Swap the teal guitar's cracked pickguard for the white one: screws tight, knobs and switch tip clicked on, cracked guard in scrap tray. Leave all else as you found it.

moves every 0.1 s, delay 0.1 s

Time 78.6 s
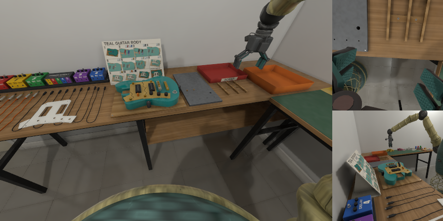C542 R612567413500600500600500498112e572466307 E501543

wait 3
Re501496502
Re501493503
R499501500e501491504
Re501491504
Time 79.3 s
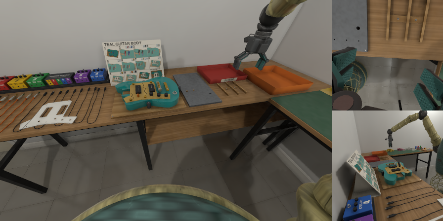C542 R612569413500600500600500498112e572467308 E501543

Re501489504
Re501488505
Re502486506
Re502486506
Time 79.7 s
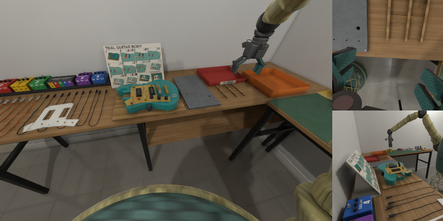C542 R612575413500600500600500498112e573468310 E501543

Re502486507
Re502486507
Re502485507
Re502485507
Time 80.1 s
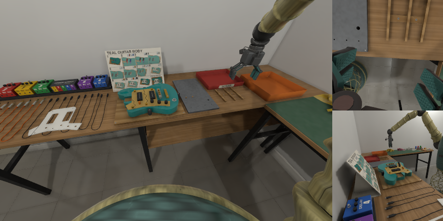C542 R612584413500600500600500498112e574470313 E501543

Re502485508
Re502486508
Re503486507
Re503486507
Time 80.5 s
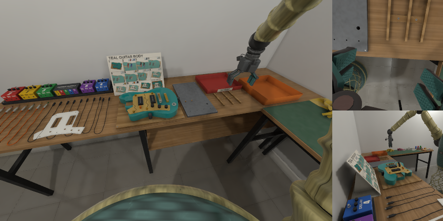C542 R612593413500600500600500498112e575473316 E501543

Re502486508
Re502487508
R500499500e503487508
Re503489507
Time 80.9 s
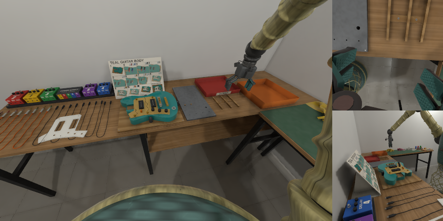C542 R612602413500600500600500498112e576476320 E501543

Re502492505
Re501494504
R499498500e501494503
Re501495502
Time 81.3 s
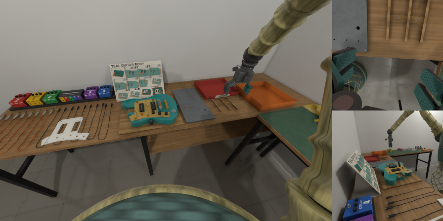C542 R612608413500600500600500498112e577478323 E501543

hold
hold
hold
hold
hold
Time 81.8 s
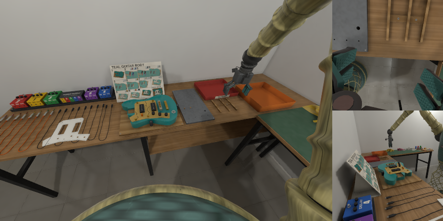C542 R612609413500600500600500498112e577479323 E501543

R499500499
R499501497499499500500
R499502495498498501500
R499504493498497502500e512500497
R498506490498495502500e516499495
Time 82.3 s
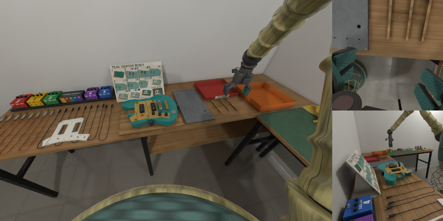C542 R611610412499600499600501499112e578479323 E501543

R498506488497494502500e517499495
R496506486496494502500e519500494
R495507485496493503500e521501493
R495508483496492504500e524501493
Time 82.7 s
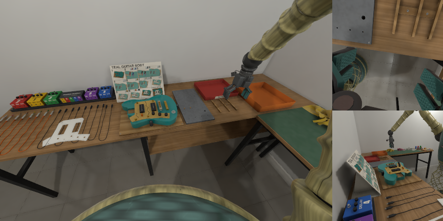C542 R610613407496600494600504507112e585479321 E501543

R494508481495491504500e526502492
R494508479495489504500e528503491
R492508478495488504500e531505490
R491508478496488505500e533506489
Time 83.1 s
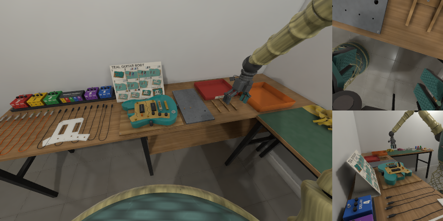C542 R608617398492599487597511521112e596480317 E501543

R491508477495487506500e533508489
R490506477495486506500e535509488
R489505477496486505500e536510486
R490504477497485505500e536511485
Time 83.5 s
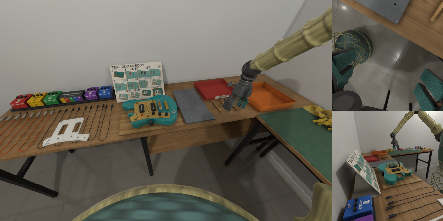C542 R604620388488597478590520539112e611483312 E501543

R490502477497484506500e536513485
R490501479498484506500e537515484
R491500480499484505500e537517483
R492498481500484504500e536518483
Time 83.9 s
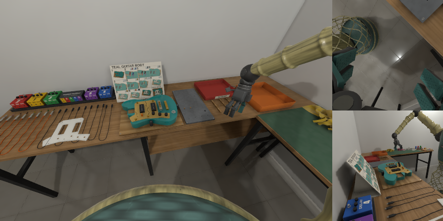C542 R599622379486595472576528559112e627488305 E501543

R493497483501484504500e535519482
R494496484502484504500e533520482
R496495486503484504500e532520481
R497493488504485503500e531521481
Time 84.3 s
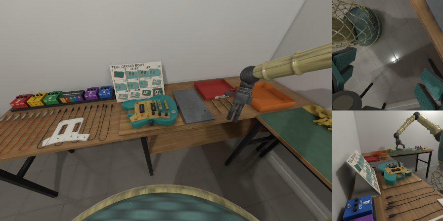C542 R596621371488595470557531576112e642496297 E501543

R498493490504485502500e529523482
R499492491505486501500e527523482
R499492493506487501500e525522482
R500491494506488501500e523522482
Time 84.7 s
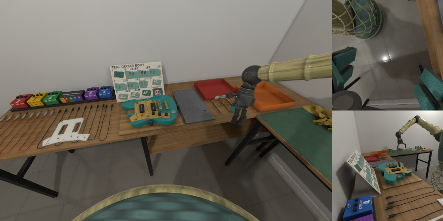C542 R596618366492596475536527589112e655506289 E501543

R502491495506489500500e521522483
R502491496506490499500e520522484
R502491497506491499500e517520486
R502492497506492499500e516519485
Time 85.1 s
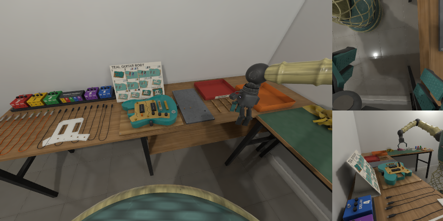C542 R597614364495598483520517596112e665516281 E501543

R503492498506493499500e514518486
R503492499506494499500e512516488
R503493499505494499500e510514489
R503493499505495499500e508512490
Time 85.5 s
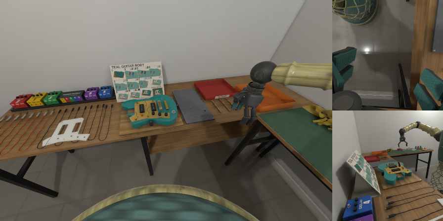C542 R598610363498600492509508599112e671524275 E501543

R502494499504497499500e507511492
R502495500503498499500e505508495
R501497500502498499500e504506496
R500498500
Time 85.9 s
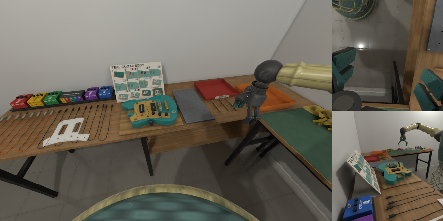C542 R600608363499600499503501600112e674529272 E501543

hold
R499499500501500500500
hold
R500499499
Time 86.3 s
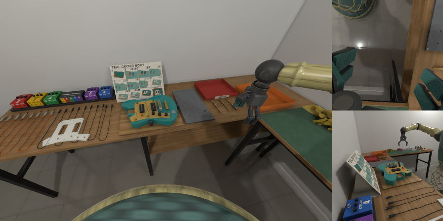C542 R600607363500600500502500600112e675530271 E501543

hold
B503500501
B514500506
B529500512
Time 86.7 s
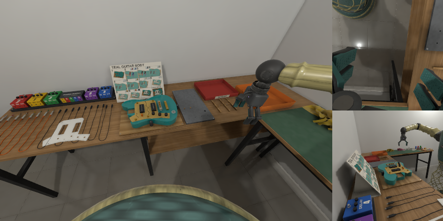C542 R600607363500600501502499600112e675530271 E501543

B541501517
B550501521
B553501520
R498499500 B549501519
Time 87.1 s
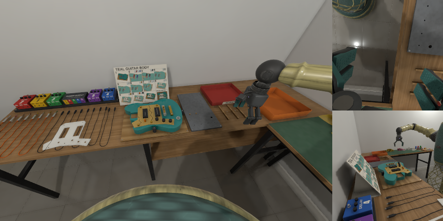C542 R600607362500600500502500600112e675530270 E501543

R499499499 B540501517
B527500511
B512500504
hold
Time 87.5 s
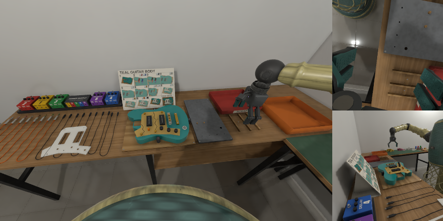C543 R600608362500600500502500600112e675530269 E501543

hold
hold
hold
R500500500
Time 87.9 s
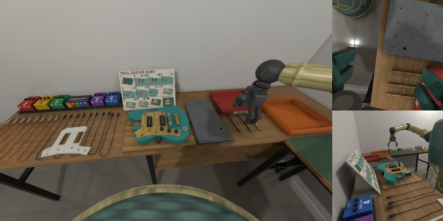C542 R600607363500600500502500600112e675530270 E501543

hold
hold
hold
hold
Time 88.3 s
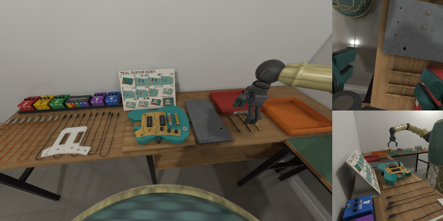C542 R600607363500600500502500600112e675530270 E501543

E501502
E507515
E517536
E523549
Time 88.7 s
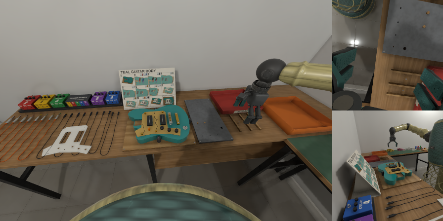C543 R601607362500600500503500600112e675530269 E502544

E520543
hold
hold
hold
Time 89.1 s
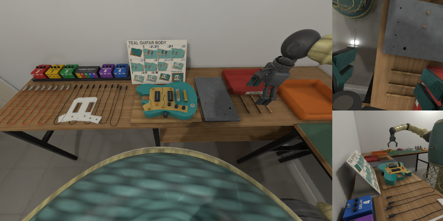C554 R611604356500600500511500599112e678527257 E506554

hold
hold
hold
R495500500500500500490
R476500503500499500500
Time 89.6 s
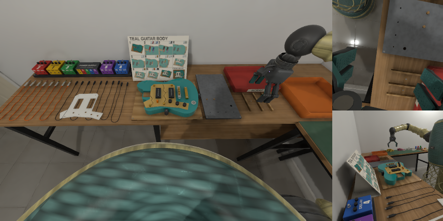C554 R612604355500600500512500599112e678527256 E507555

R456499506500498500481
R443499508499498500500e475467540
R438499508500498500487e471469544
R437499507500497500500e468471545
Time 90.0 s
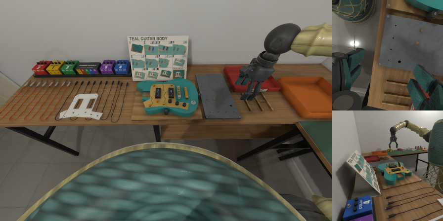C554 R592604358500600500510500600088e670516268 E507555

R439500507500497501487e465473545
R440500508500498501500e463476544
R438499508500498501488e461479543
R437499508501497501500e458481542
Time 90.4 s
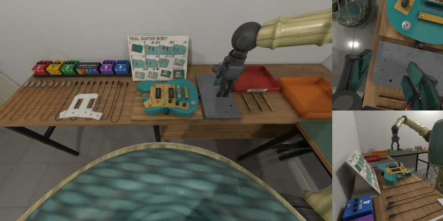C554 R565604361501600499506501600064e654503288 E507555

R438500507501497501488e457483540
R439500507500497501500e455486540
R440502508500498501490e454490538
R445508508500498501500e456494535
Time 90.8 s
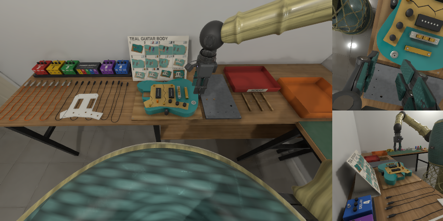C554 R538604364501600500501500600042e634495307 E507555

R452515506500498501497e460500533
R465523504e469505529
R478530503501499501500e477509524
R488531502e484511519
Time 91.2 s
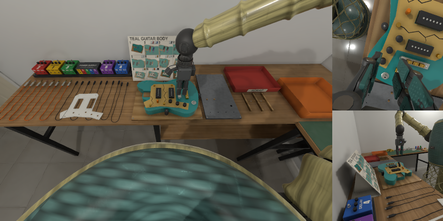C554 R520612367501600500499500600033e616494322 E507555

R494530501e490512516
R498529500
R500526500
R500517500500500500500
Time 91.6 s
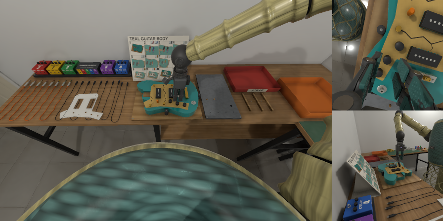C554 R518626367500600500499500600033e610499329 E507555

hold
R500500500
hold
hold
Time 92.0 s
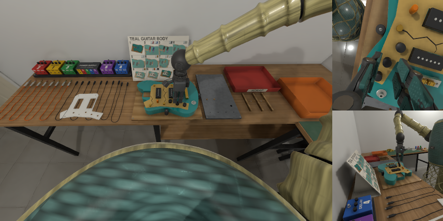C554 R518629367500600500499500600033e609501331 E507555

hold
R501506500
R503512500
R502515500499500500500e500510507
R501515500
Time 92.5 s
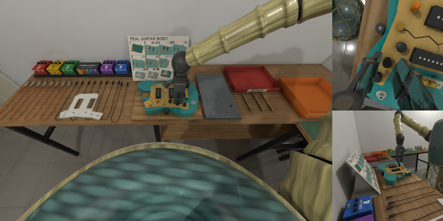C554 R519631367500600500499500600033e609502332 E507555

R500514500
R499513500
R499509500
R500504500500500500476
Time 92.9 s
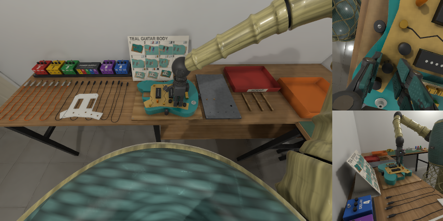C554 R519638367500600499499501600033e607505335 E507555

hold
hold
hold
R499498500
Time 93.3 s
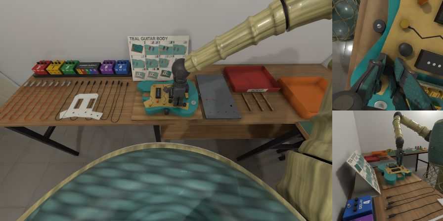C554 R519639367500600499499501600017e607506336 E507555

R499493500
R499487500
R500485500e506496494
R503486500e510497493
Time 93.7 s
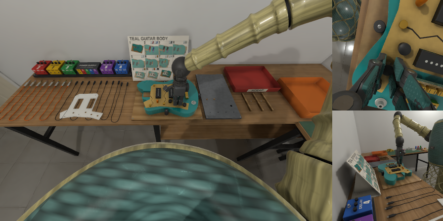C554 R519636367500600499499501600017e607504334 E507555

R517483502e521495485
R532480504e533495477
R546486505e541500473
R554494506500500500500e544505472
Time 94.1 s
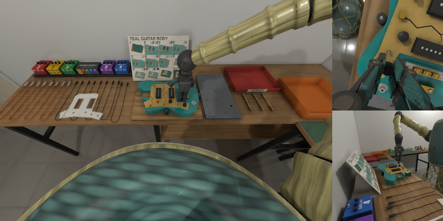C554 R526628368500600500499500600017e617502328 E507555

R556499507e544509471
R557500506e542510471
R557500506e539511470
R557501507e536512470
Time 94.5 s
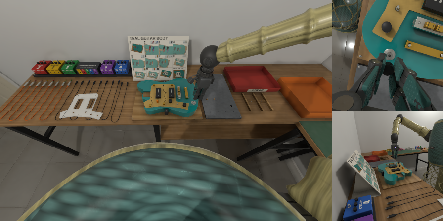C554 R551627371499600499499501600017e637506315 E507555

R554505507e532514473
R550509506e527515478
R540518505e520515487
R528526504e512515497
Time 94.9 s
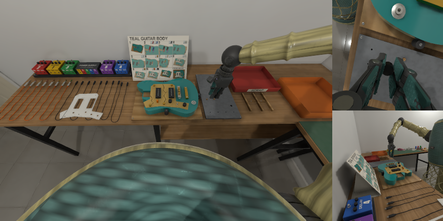C554 R574629374499600499499501600017e652512303 E507555

R517530503e505514504
R509530501e501513508
R503528500e500512510
R500525500
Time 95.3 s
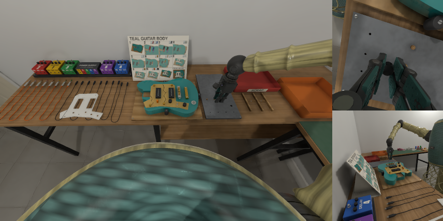C554 R584641375500600499499501600017e655519303 E507555

R499518500
R500510500
R500506499
R499505499
